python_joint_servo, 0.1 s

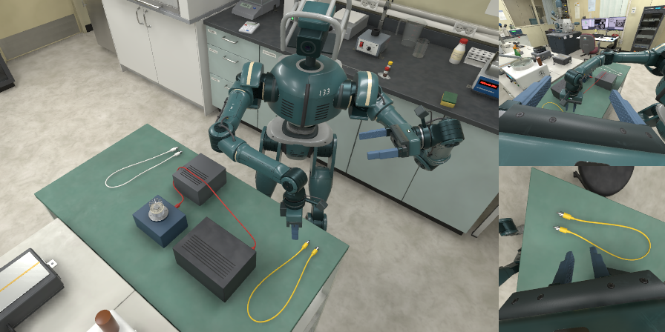R joints 88 10 -86 70 -98 81 -31, 562 10 127, 17 12 -98, 99 1 17, 31. L joints 66 44 -18 95 -59 82 -45, 463 171 439, 12 -96 -24, -96 -6 -27, 110. Torso joints 391. Base. Camera 1221 -43 1085, -69 -10 -71, -16 99 1
right.servo_j([1.540, 0.179, -1.507, 1.223, -1.705, 1.422, -0.540])
right.gripper.move(0.031)
left.servo_j([1.153, 0.771, -0.312, 1.651, -1.026, 1.429, -0.794])
left.gripper.move(0.110)
torso.move(0.391)
base.move(0.000, 0.000, 0.000)

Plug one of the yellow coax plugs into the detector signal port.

right.servo_j([1.513, 0.104, -1.512, 1.109, -1.644, 1.442, -0.909])
base.move(0.000, 0.000, 0.001)
